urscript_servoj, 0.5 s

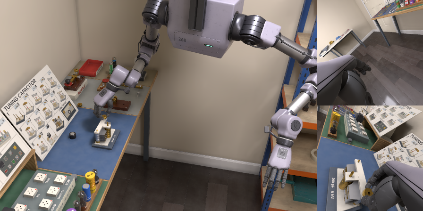R joints -40 19 127 -11 -57 46, 268 -371 104, 0 0 -100, 90 -44 0, 16, tips 18 32 124, 22 63 125, 5 62 124, -12 43 55, -28 40 51. L joints -46 62 117 12 -31 51, 328 449 126, 0 0 -100, -100 0 0, 96, tips 15 12 123, 26 -105 124, 5 -106 125, -16 -106 122, -40 -102 103. Torso joints 555. Base. Camera 1492 469 1158, -76 -34 -56, -43 90 4
servoj([-0.6984, 0.3379, 2.2089, -0.1914, -0.9950, 0.8110]) # right
rq_move(213) # right
set_thumb([0.018, 0.032, 0.124]) # right
set_index([0.022, 0.063, 0.125]) # right
set_middle([0.005, 0.062, 0.124]) # right
set_ring([-0.012, 0.043, 0.055]) # right
set_little([-0.028, 0.040, 0.051]) # right
servoj([-0.7981, 1.0797, 2.0486, 0.2169, -0.5476, 0.8907]) # left
rq_move(0) # left
set_thumb([0.015, 0.012, 0.123]) # left
set_index([0.026, -0.105, 0.124]) # left
set_middle([0.005, -0.106, 0.125]) # left
set_ring([-0.016, -0.106, 0.122]) # left
set_little([-0.040, -0.102, 0.103]) # left
set_torso([0.555])
set_base([0.000, 0.000, 0.0000])

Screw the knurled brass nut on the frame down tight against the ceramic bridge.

servoj([-0.7118, 0.3755, 2.2123, -0.1467, -0.9613, 0.7650]) # right
rq_move(209) # right
set_thumb([0.017, 0.031, 0.124]) # right
set_index([0.022, 0.064, 0.125]) # right
set_middle([0.005, 0.063, 0.124]) # right
set_ring([-0.012, 0.042, 0.055]) # right
set_little([-0.027, 0.039, 0.051]) # right
servoj([-0.7989, 1.0812, 2.0482, 0.2150, -0.5469, 0.8934]) # left
set_base([0.000, 0.000, -0.0001])
